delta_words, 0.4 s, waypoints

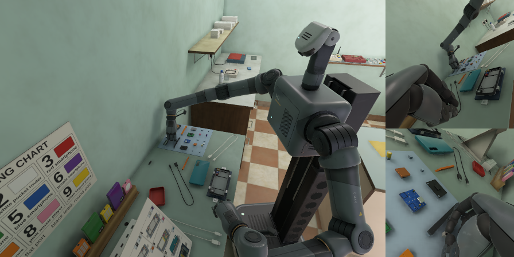R -146 857 1024, 0 100 0, -4 0 -100, 0, tips 17 36 108, 24 53 109, 6 44 75, -13 40 67. L 99 706 409, -10 90 42, 39 43 -82, 0, tips 16 -41 123, 24 -52 125, 6 -51 124, -13 -52 121. Base. Camera 1687, -2 60 80, 100 3 0

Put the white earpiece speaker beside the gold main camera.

R right 3 up 16 near 3 open 1t501505497i500495496m500500497r500500497 L right 0 open 1t501498500i500502500m500501500r500500500 B500500500
